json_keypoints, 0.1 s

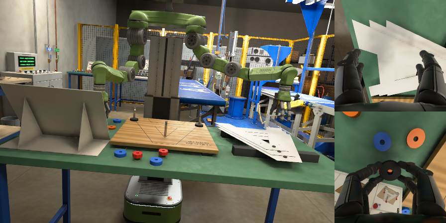R 511 -312 83, 0 -1 -100, -34 94 -1, 33, tips 19 -25 145, 18 24 145, -18 24 145, -18 -24 145. L 376 711 152, 0 0 -100, 100 -2 0, 126, tips 18 74 147, 18 -74 147, -18 -74 147, -18 74 147. Base. Camera 1656 54 402, -98 0 -21, -2 100 8
{"right": {"points": [511.0, -311.2, 202.9, 519.7, -336.8, 83.1, 501.9, -287.4, 82.7], "thumb": [18.6, -25.0, 145.5], "index": [18.4, 23.5, 145.3], "middle": [-18.4, 24.1, 145.3], "ring": [-18.4, -24.1, 145.2]}, "left": {"points": [376.5, 711.1, 272.5, 449.3, 709.9, 152.3, 303.2, 712.7, 152.6], "thumb": [18.4, 74.0, 146.6], "index": [18.4, -74.1, 146.5], "middle": [-18.4, -74.1, 146.5], "ring": [-18.4, 74.1, 146.5]}, "base": [0.0, 0.0, 0.000]}

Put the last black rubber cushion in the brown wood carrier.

{"right": {"points": [520.6, -260.2, 213.8, 526.8, -278.2, 93.8, 513.8, -242.3, 93.8], "thumb": [18.4, -13.6, 142.2], "index": [18.4, 6.9, 140.2], "middle": [-18.4, 6.8, 140.3], "ring": [-18.4, -7.6, 140.2]}, "left": {"points": [376.0, 711.0, 272.6, 448.9, 709.7, 152.5, 302.8, 712.5, 152.7]}}
